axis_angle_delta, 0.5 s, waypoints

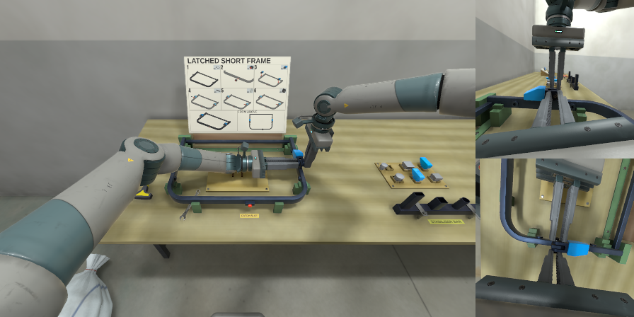R 658 -269 89, 0 0 -100, 100 0 0, 8. L 659 -220 85, 0 -100 0, -98 0 20, 16. Base. Head 0 45. Camera 138 -1 639, 70 0 -71, 0 -100 0

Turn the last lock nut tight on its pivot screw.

right position: 0.0 0.0 0.0; rotation: -0.59 0.77 -0.22 0.1; gripper: 0.0
left position: 0.0 -0.1 -0.1; rotation: 0.00 1.00 0.00 75.2
